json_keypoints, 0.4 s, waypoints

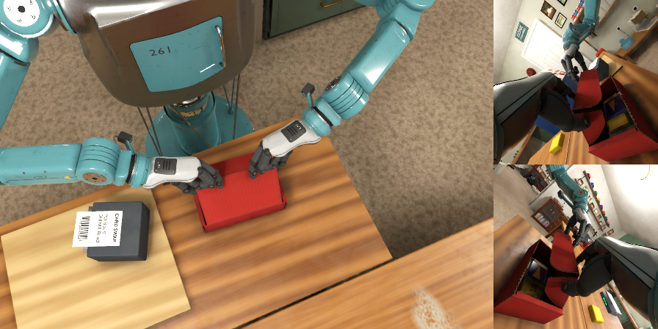R 431 -53 139, 31 36 -88, 25 86 44, 29, tips 15 17 124, 15 77 125, 6 43 74. L 442 78 139, 23 -41 -88, -10 89 -44, 28, tips 16 -17 125, 15 -77 125, 6 -43 74. Base. Camera 705 -64 930, -34 13 -93, 37 93 -1
{"right": {"points": [394.2, -95.5, 245.1, 424.8, -73.5, 128.6, 437.2, -31.6, 149.9], "thumb": [15.2, 16.6, 124.5], "index": [14.9, 77.2, 125.5], "middle": [6.1, 43.1, 74.4]}, "left": {"points": [413.9, 127.3, 245.1, 439.5, 99.6, 128.6, 444.3, 56.5, 150.0], "thumb": [15.6, -16.9, 124.6], "index": [15.1, -77.2, 125.3], "middle": [6.2, -43.2, 74.3]}, "base": [0.0, 0.0, 0.000]}

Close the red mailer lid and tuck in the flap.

{"right": {"points": [385.5, -98.4, 230.3, 415.5, -66.1, 117.4, 421.6, -36.7, 132.5], "thumb": [17.1, 21.1, 124.2], "index": [15.5, 77.1, 125.5], "middle": [6.1, 43.4, 74.1]}, "left": {"points": [404.2, 130.5, 230.6, 427.8, 92.8, 117.8, 428.9, 62.6, 133.3], "thumb": [17.5, -21.2, 124.0], "index": [15.3, -77.2, 125.3], "middle": [6.2, -43.2, 74.5]}, "base": [-0.5, 0.9, 0.000]}
